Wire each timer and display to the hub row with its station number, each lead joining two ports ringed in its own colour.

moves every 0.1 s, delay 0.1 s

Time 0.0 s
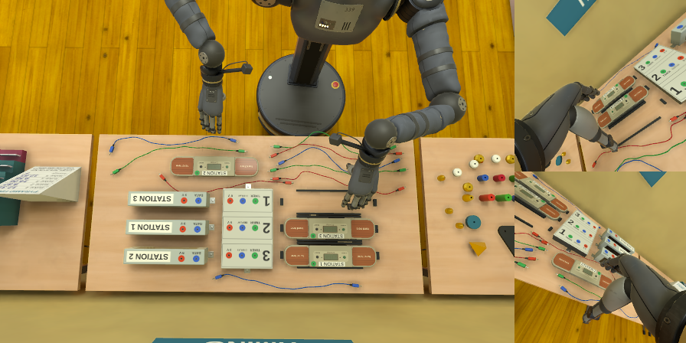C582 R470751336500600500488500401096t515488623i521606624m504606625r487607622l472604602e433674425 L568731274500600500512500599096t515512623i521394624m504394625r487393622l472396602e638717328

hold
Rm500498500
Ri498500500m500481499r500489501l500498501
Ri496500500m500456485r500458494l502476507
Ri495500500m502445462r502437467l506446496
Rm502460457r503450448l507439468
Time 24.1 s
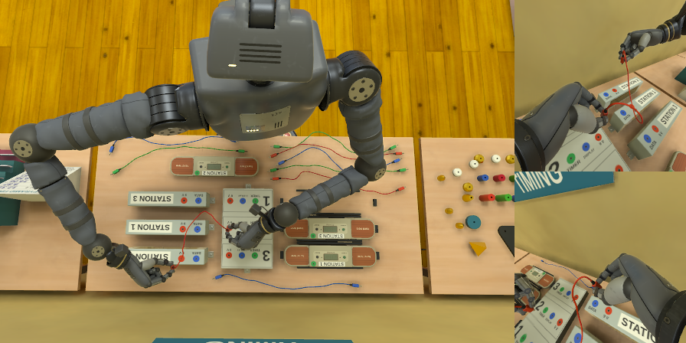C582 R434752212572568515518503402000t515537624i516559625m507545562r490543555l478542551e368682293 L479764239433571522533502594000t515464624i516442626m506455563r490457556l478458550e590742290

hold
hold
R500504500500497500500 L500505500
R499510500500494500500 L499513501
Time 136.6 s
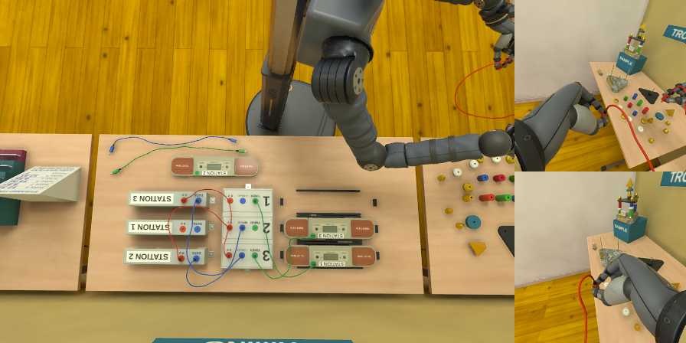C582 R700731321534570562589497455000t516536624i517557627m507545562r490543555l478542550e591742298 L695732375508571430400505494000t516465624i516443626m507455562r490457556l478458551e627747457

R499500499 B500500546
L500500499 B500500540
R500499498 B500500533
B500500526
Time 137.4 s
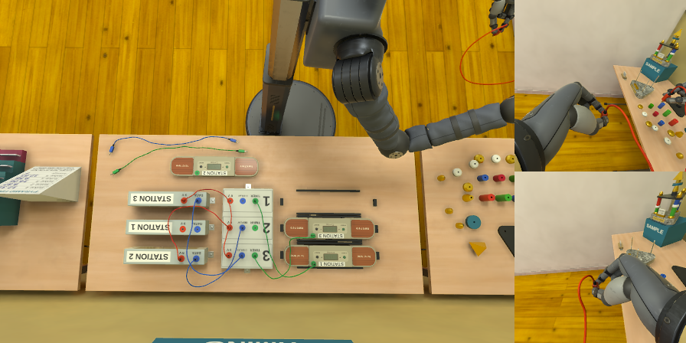C582 R710731350522571567596497472000t516536624i517557627m507545562r490543555l478542550e609742308 L696732402521571433403505476000t516465624i516443626m507455562r490457556l478458551e612747471

B488500500
R498499500t504516495 B479500500
B470500499
B463500500
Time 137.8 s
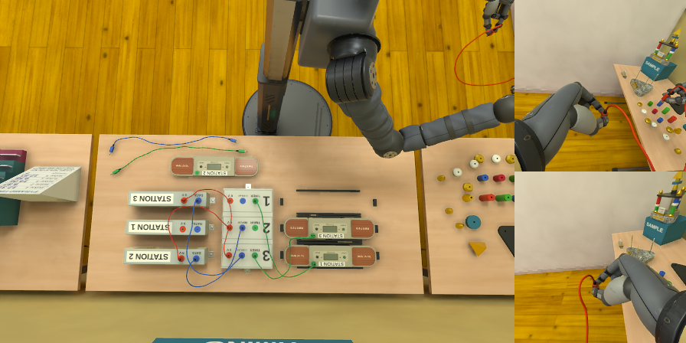C582 R704731350522570568596498472000t517535625i517557627m507545562r490543555l478542550e604742309 L690732402520571433403505476000t516465624i516443626m507455562r490457556l478458551e607747472

B456500500
L499499500 B450500500
B444500500
B440500500
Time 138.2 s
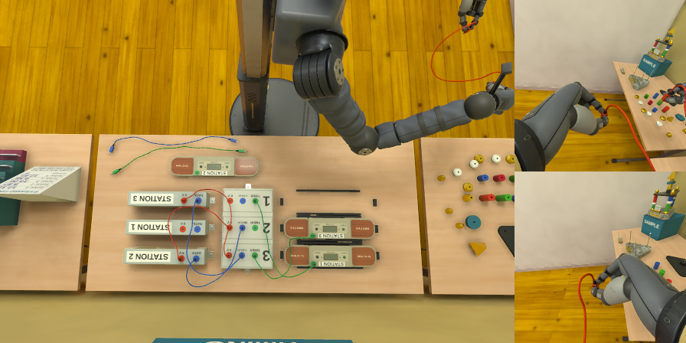C582 R683731352522570568596497472000t517535625i517557627m507545562r490543555l478542550e585742311 L669732404520571433403505476000t516465624i516443626m507455562r490457556l478458551e588747474

B436500500
Rt501516494 B433500500
B431500501
B431500501
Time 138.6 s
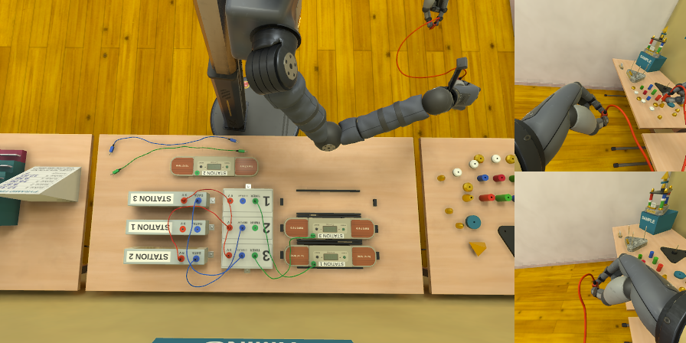C582 R654731356522570568596497472000t517536625i517557627m507545562r490543555l478542550e557742314 L640732408521571433403505476000t516465624i516443626m507455562r490457556l478458551e560747477

B431500500
B433500500
Lt500486495 B435500500
B438500500
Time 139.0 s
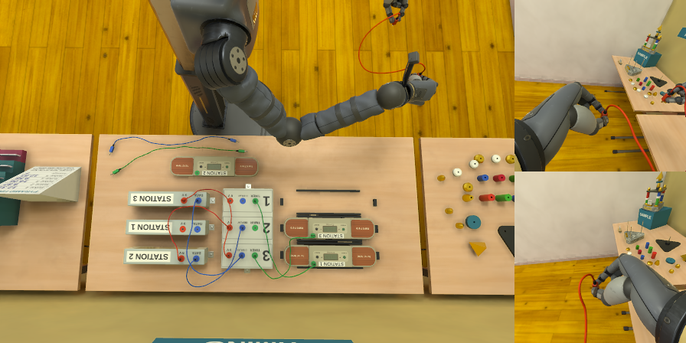C582 R624731359522570568596497472000t517536624i517557627m507545562r490543555l478542550e527742318 L610732411521571433403505476000t516465624i516443626m507455562r490457556l478458551e530747481

B442500500
B448500500
B454500501
B461500501
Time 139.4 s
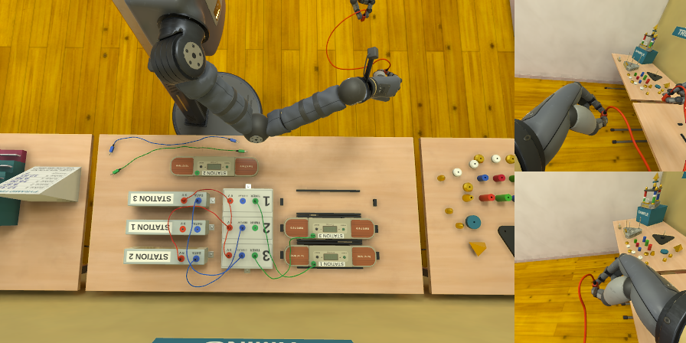C582 R599731362522570568596497472000t517536624i517557627m507545562r490543555l478542550e501742321 L585732414521571433403505476000t514464624i516443626m507455562r490457556l478458551e504747483

B468500500
B476500500
Lt503487495 B484500500
B493500500
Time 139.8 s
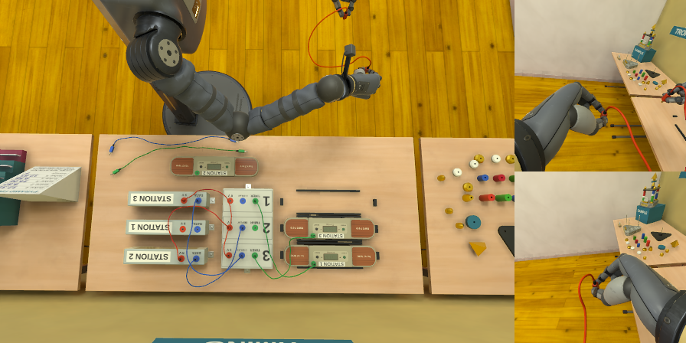C582 R586731364522570568596497472000t517536624i517557627m507545562r490543555l478542550e487742322 L572732416521571433403505476000t514464624i516443626m507455562r490457556l478458551e489747485

B499500497
B501500491
B500500483
B500500475
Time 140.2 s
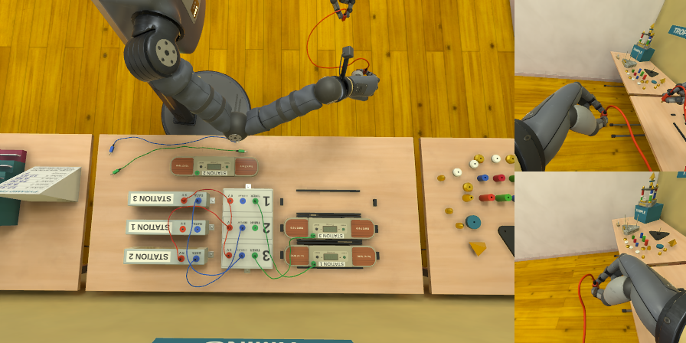C582 R585731361523571567595497470000t517536624i517557627m507545562r490543555l478542550e484742322 L572732413519571432403505477000t515464623i516443626m507455562r490457556l478458551e488747485

R497498498 L498498499 B500500467
L499499498500501500500 B500500460
B500500454
R501501499 B500500448
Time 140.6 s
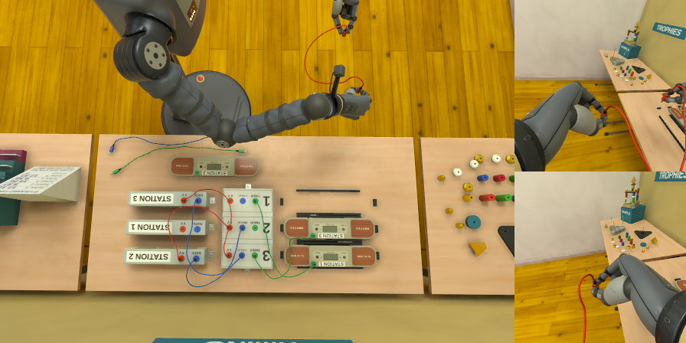C582 R579731344530570564592497460000t517536624i517557627m507545562r490543555l478542550e476742316 L572732397512571430401505489000t515464623i516443626m507455562r490457556l478458551e496747478

B500500442
B500500436
L499499499 B500500431
R499500499500501500500 B500500428
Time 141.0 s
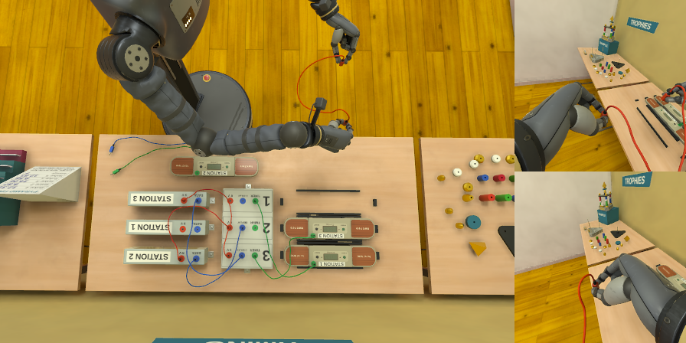C582 R565731317541570558583497444000t517536624i517557627m507545562r490543555l478542550e460742309 L568732371498571429400505507000t515464623i516443626m507455562r490457556l478458551e508747465

B500500425
B500500422
L499500500 B500500420
B500500418
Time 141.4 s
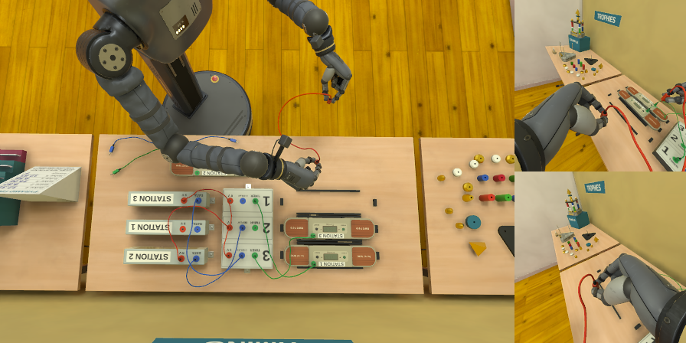C582 R541731287554570546567497426000t517536624i517557627m507545562r490543555l478542550e437742304 L556732338482571432405505530000t515464623i516443626m507455562r490457556l478458551e520747444

B500500418
B500500418
B500500420
Rt500516495 B500500422
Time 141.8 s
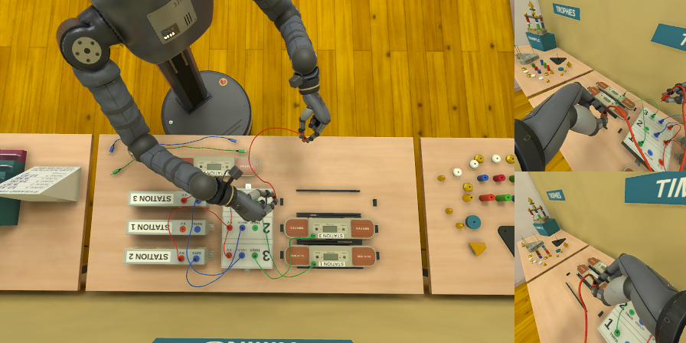C582 R508731261564570531546497411000t517536624i517557627m507545562r490543555l478542550e411742305 L535732307465571439416505553000t515464623i516443626m507455562r490457556l478458551e527747420

B500500425
B500500428
B500500432
B500500436
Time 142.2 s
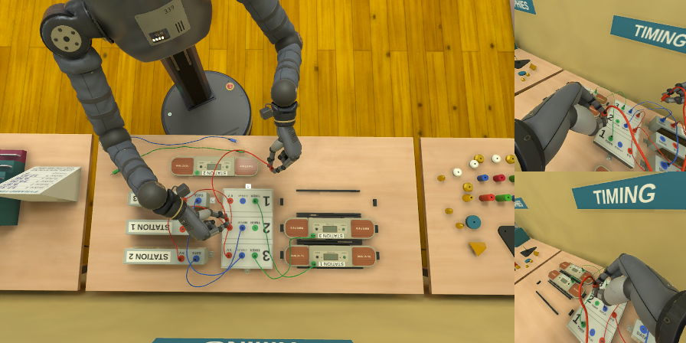C582 R473731247569570516525497403000t515536625i517557627m507545562r490543555l478542550e389742311 L511732285452571448430505571000t515464623i516443626m507455562r490457556l478458551e528747396

B500500442
R501499501 L501500501t503486496 B500500448
Rt503516494 B500500455
B500500461
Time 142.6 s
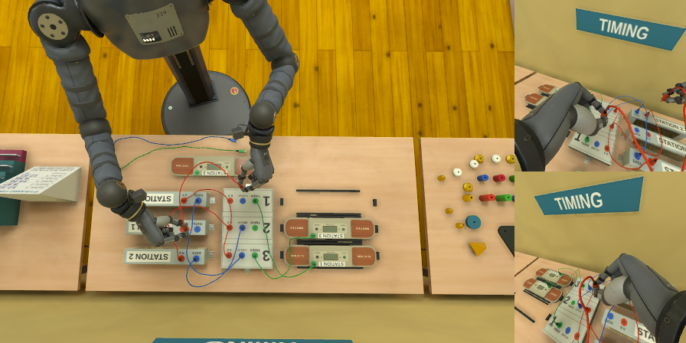C582 R445731241571570503508497400000t515536625i517557627m507545562r490543555l478542550e373742319 L489732273444571457443505582000t515465624i516443626m507455562r490457556l478458551e525747378

B500500468
R501500500 L501499501 B500500476
B500500484
R502500501500499500500 L502500501 B500500492
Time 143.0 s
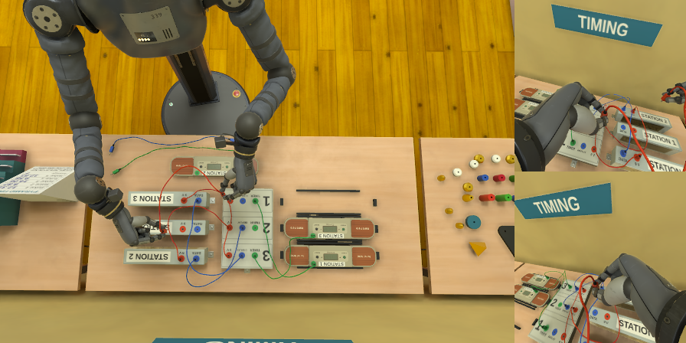C582 R431731240571570497499497400000t516536624i517557627m507545562r490543555l478542550e364742325 L477732268441571462451505587000t515464624i516443626m507455562r490457556l478458551e522747368

hold
hold
hold
hold
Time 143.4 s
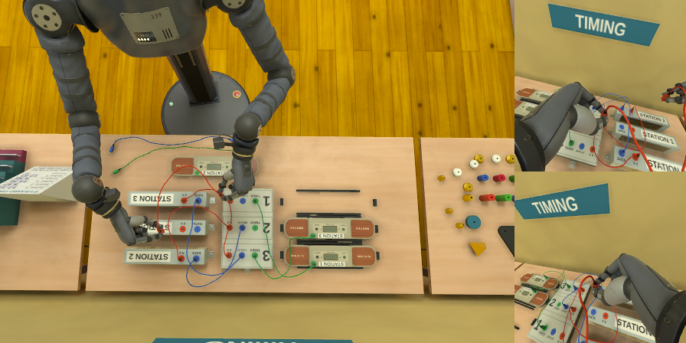C582 R430731240571570497499497400000t516536624i517557627m507545562r490543555l478542550e363742326 L476732267440571463452505587000t515464624i516443626m507455562r490457556l478458551e521747367

hold
R500505500 L500506500
R501513500 L500515500
R501523501 L500527501
R501531500 L501537501
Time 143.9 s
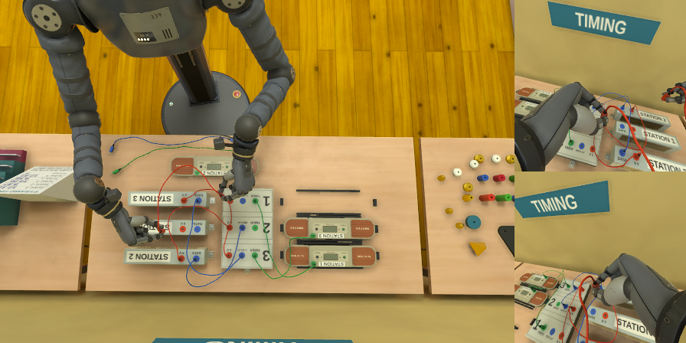C582 R430734240571570497499497400000t516536624i517557627m507545562r490543555l478542550e363743327 L476735267440571463452505587000t515464624i516443626m507455562r490457556l478458551e521747369

R501539500 L500546501
R501545500 L500553500500499500500
R501547500 L501556500t503485495i503515495
R502546500t504518494i502483494 L501556501
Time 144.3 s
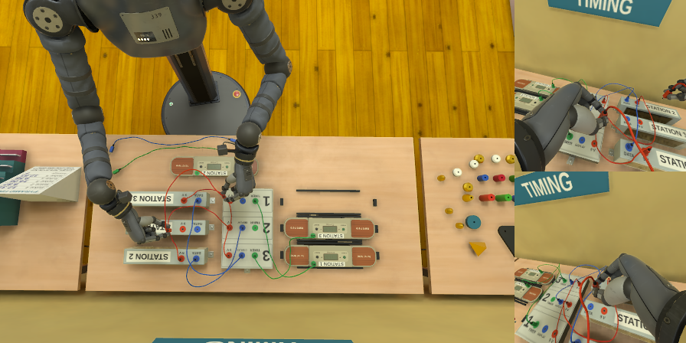C582 R431750240571570497499497400000t516536624i517557627m507545562r490543555l478542550e363747333 L476755267440571463451505587000t515464624i516443626m507455562r490457556l478458551e518752378

R502543500500499500500 L501553501t503482493i503518493m500500501e494505515
R501538500 L500549501t503479492i503521491e494504510
R500534500t502515495i503483494 L500543500t504477490i504524489e493504507
R500530500t501514495e498502503 L500538500t504474489i505526488e492504504
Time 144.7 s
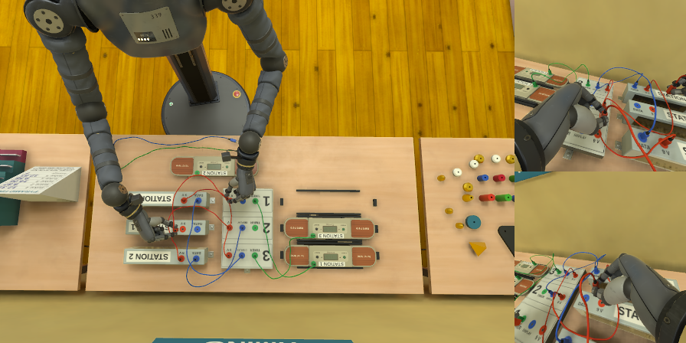C582 R431769240571570498500497400000t517537624i516558627m507545562r490543555l478542550e364750338 L477778268440571462451505587000t516464624i516443626m507455563r490457556l478458551e515754385

R500525500e496500501 L500531501t504476490i505524489e494503502
R499520500e494499499 L500524501500499500500t502484494i503516494m500500499e496501501
R500514501e496498499 L500516500t502487495i502513495
R500509500 L500511500
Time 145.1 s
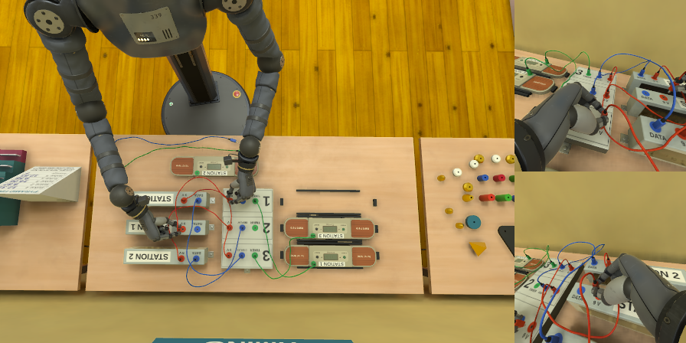C582 R431781240571570498500497400000t517536624i516557627m507545562r490543555l478542550e363750338 L477793268440571462451505587000t516464624i516443626m507455563r490457556l478458551e513756386

R500504500
hold
hold
hold
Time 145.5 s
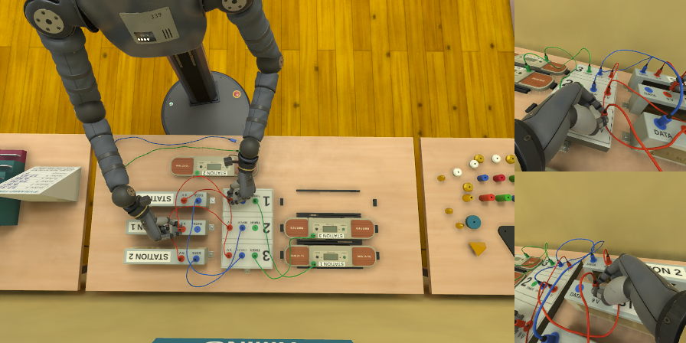C582 R431783240571570498500497400000t517536624i516557627m507545562r490543555l478542550e362750338 L477795268441571462450505587000t516464624i516443626m507455562r490457556l478458551e512756385

L500500500
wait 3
Rt500514495i503482494 L500501506500500499500
L500503511499500499500
L498504509
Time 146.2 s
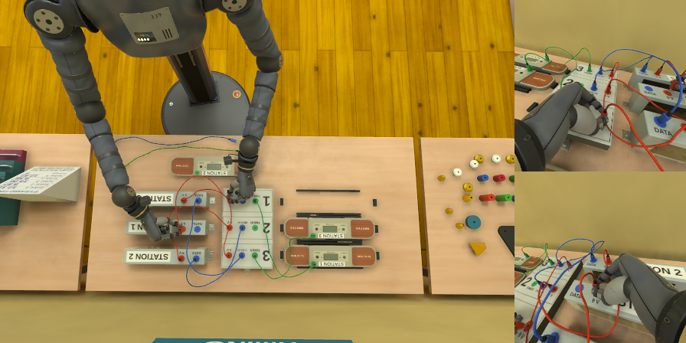C582 R431784240571570498500497400000t517536624i516557627m507545562r490543555l478542550e362750338 L477796269441571462450505587000t516464624i516443626m507455562r490457556l478458551e512756386

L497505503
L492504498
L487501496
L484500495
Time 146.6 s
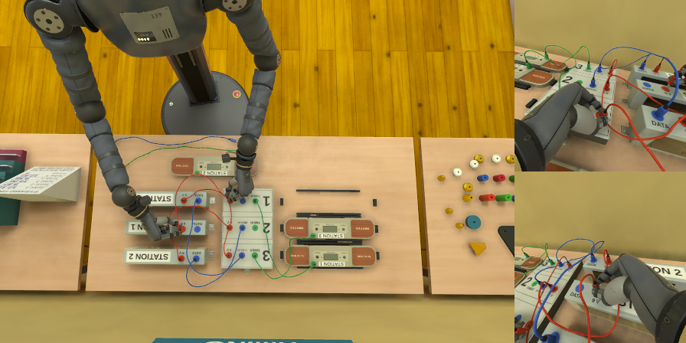C582 R431783240571570498500497400000t516536624i516557627m507545562r490543555l478542550e362750338 L474798270441571461450506587000t516464624i516443626m507455562r490457556l478458551e510757388

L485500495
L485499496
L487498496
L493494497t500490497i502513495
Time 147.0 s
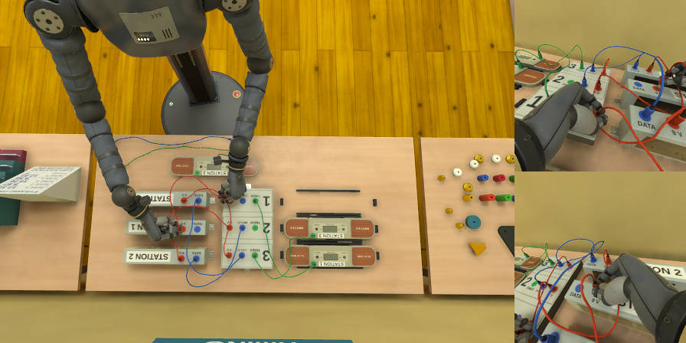C582 R431783240571570498500497400000t516536624i516557627m507545562r490543555l478542550e362750338 L467797268441571461451506587000t517459622i517448624m507455562r490457556l478458551e504758386

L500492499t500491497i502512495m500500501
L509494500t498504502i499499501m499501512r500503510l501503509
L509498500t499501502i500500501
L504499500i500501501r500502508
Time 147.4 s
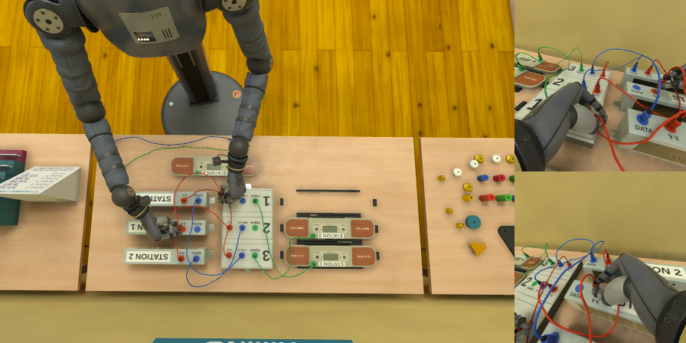C582 R431783240571570498500497400000t516536624i516557627m507545562r490543555l478542550e362750338 L469795268441571461450506587000t516461623i517448625m506457569r490459561l479461555e504758386

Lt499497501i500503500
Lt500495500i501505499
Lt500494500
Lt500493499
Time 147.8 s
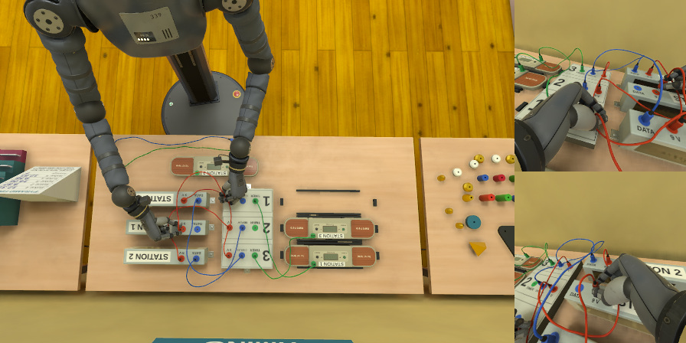C582 R431783240571570498500497400000t516536624i516557627m507545562r490543555l478542550e362750338 L469795268441571461450506587000t515460625i517449626m506456574r490460566l479461559e504758386

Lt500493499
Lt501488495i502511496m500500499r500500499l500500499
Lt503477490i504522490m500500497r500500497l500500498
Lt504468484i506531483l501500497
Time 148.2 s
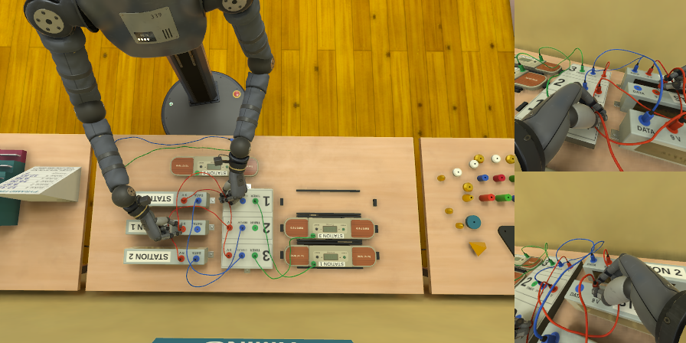C582 R431783240571570498500497400000t516536624i516557627m507545562r490543555l478542550e362750338 L469795268441571461450506587000t515458625i517449626m506456573r490460565l479461559e504758386

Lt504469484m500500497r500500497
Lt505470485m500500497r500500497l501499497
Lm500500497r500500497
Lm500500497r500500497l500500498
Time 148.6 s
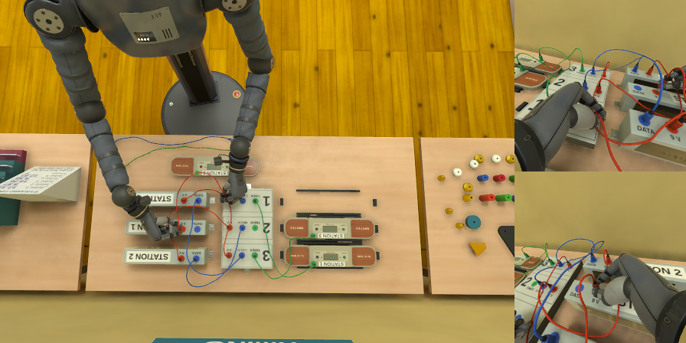C582 R431783240571570498500497400000t516536624i516557627m507545562r490543555l478542550e362750338 L469795268441571461450506587000t512457624i517450625m506456569r490460561l479461555e504758386

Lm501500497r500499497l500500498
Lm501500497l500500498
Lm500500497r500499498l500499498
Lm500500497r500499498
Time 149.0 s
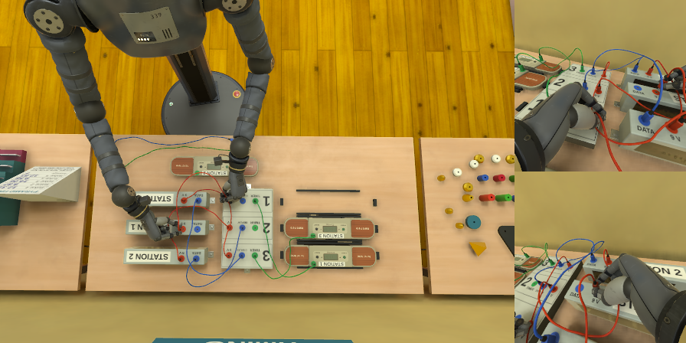C582 R431783240571570498500497400000t516536624i516557627m507545562r490543555l478542550e362750338 L469795268441571461450506587000t512457624i517450625m507456565r490459558l479460553e504758386

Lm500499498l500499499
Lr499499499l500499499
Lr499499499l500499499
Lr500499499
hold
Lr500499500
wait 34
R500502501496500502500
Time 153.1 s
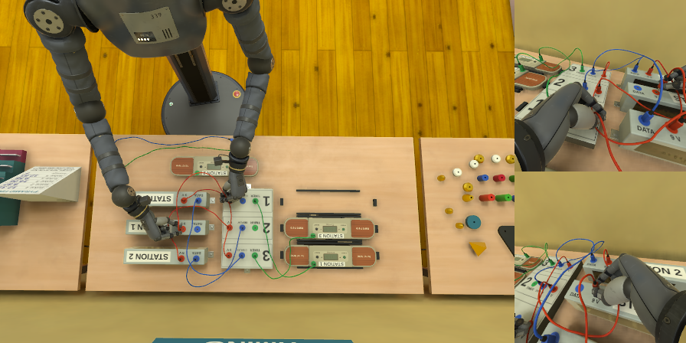C582 R431783240571570498500497400000t516536624i516557627m507545562r490543555l478542550e362750338 L469795268441571461450506587000t512457624i517450625m507455563r490457556l478459551e504758386

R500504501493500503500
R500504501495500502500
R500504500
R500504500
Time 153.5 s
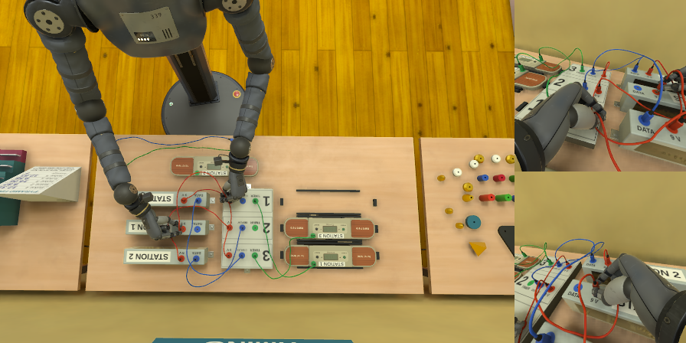C582 R431785240569572493500491400000t516536624i516557627m507545562r490543555l478542550e362751340 L469795268441571461450506587000t512457624i517450625m507455563r490457556l478459551e504758386

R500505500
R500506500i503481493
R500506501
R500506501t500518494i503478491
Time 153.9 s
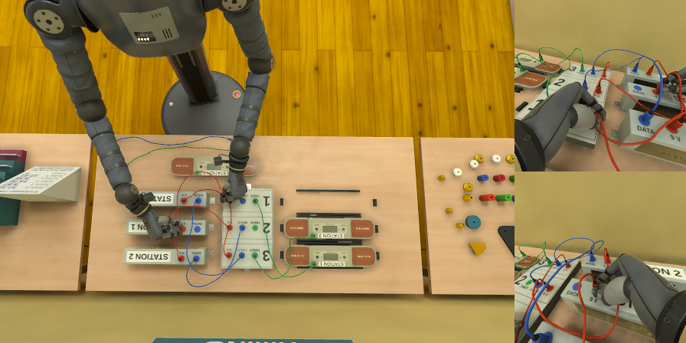C582 R431786240569572493500490400000t517536624i517557627m507545562r490543555l478542550e363751339 L469795268441571461450506587000t512457624i517450625m507455563r490457556l478459551e504758386

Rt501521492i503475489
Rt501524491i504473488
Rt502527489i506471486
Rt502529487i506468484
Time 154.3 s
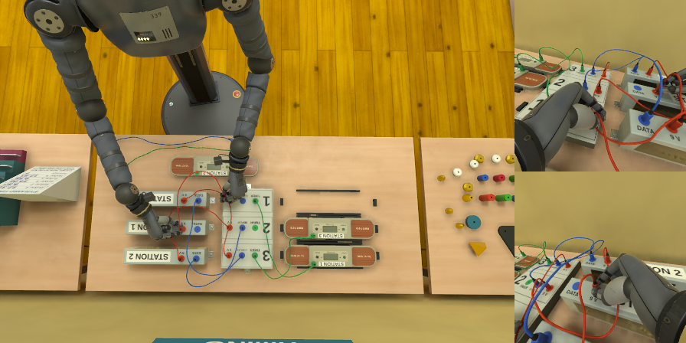C582 R431787240569572492500490401000t517535625i516556627m507545562r490543555l478542550e363751339 L469795268441571461450506587000t512457624i517450625m507455563r490457556l478459551e504758386

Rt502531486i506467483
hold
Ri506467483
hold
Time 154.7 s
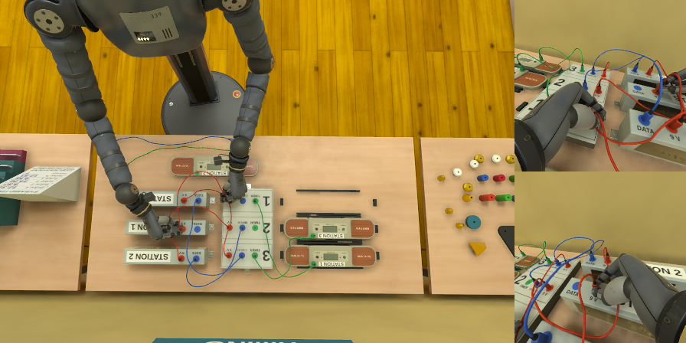C582 R431787240569572492500490401000t517536624i517556627m507545562r490543555l478542550e363751339 L469795268441571461450506587000t512457624i517450625m507455563r490457556l478459551e504758386

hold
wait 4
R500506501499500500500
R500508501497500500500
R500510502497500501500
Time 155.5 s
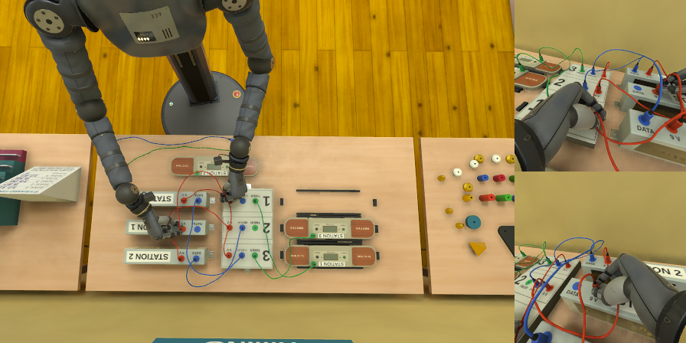C582 R431787240570571492500489401000t517536624i516556627m507545562r490543555l478542550e363751340 L469795268441571461450506587000t512457624i517450625m507455563r490457556l478459551e504758386

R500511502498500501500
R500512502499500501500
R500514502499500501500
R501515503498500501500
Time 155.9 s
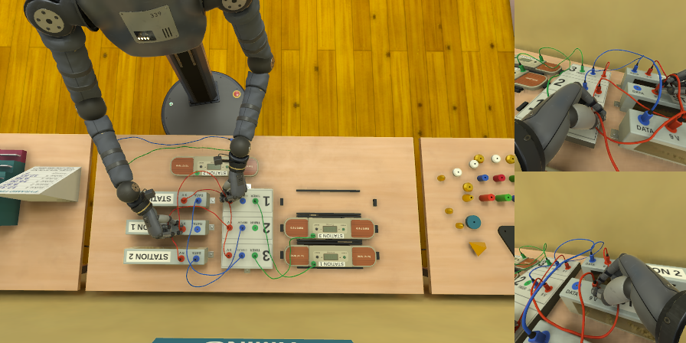C582 R431787240570571488499484401000t518536624i516556627m507545562r490543555l478542550e362751341 L469795268441571461450506587000t512457624i517450625m507455563r490457556l478459551e504758386

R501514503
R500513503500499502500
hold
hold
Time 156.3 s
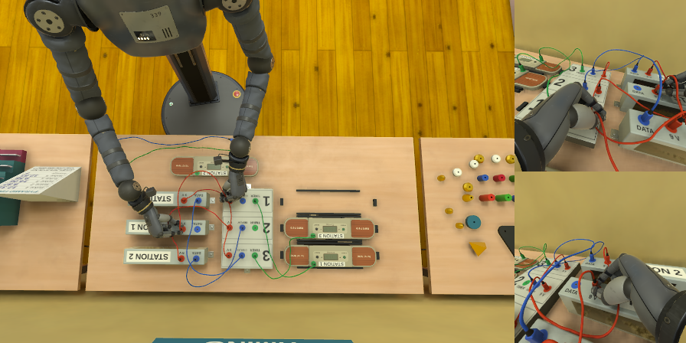C582 R431789240570570485499480402000t518537624i516556627m507545562r490543555l478542550e362752341 L469795268441571461450506587000t512457624i517450625m507455563r490457556l478459551e504758386

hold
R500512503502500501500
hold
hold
